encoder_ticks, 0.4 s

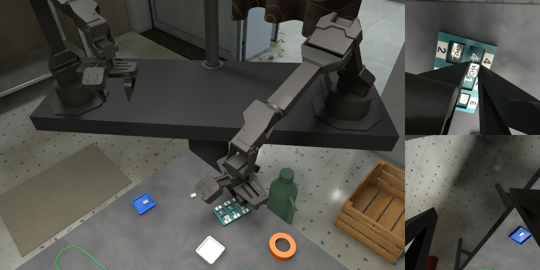R joints 53 -6 110 -1 76 48, 256 -217 190, 1 -1 -100, -9 100 -1, 66. L joints 40 40 72 0 68 -13, 457 143 34, 0 1 -100, 79 61 0, 10. Camera 902 135 684, -72 -13 -68, -13 99 -5
2649,1980,3295,2038,2916,2590,66,2498,2503,2872,2045,2822,1902,10

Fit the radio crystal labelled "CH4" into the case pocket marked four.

2649,1980,3295,2038,2916,2590,66,2498,2506,2878,2045,2811,1903,8
